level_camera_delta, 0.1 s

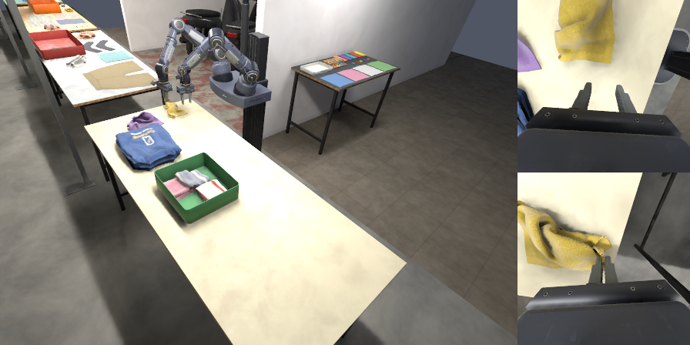R -611 982 1949, 0 100 0, -84 0 54, 4. L -434 931 1826, -2 100 -1, 78 2 63, 44. Base. Camera 1045, 5 64 76, 100 -8 0

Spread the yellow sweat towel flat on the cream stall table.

R499495504500517500502 L498505503499500501500 B500500500
